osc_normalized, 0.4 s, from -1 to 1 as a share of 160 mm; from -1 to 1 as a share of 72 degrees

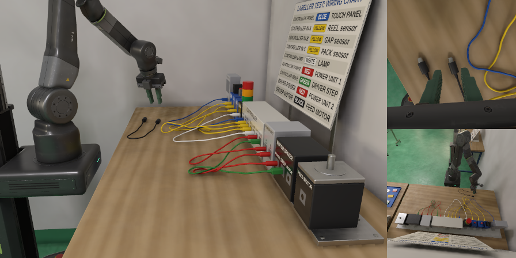R 378 297 955, 15 30 -94, 91 -41 1, 29. Base. Camera 455 -1025 1242, 6 95 -30, 100 -7 -1

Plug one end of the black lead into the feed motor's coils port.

[-0.306, 0.031, -0.236, 0.002, -0.003, 0.182, 0.47, 0.000, 0.000, 0.000]
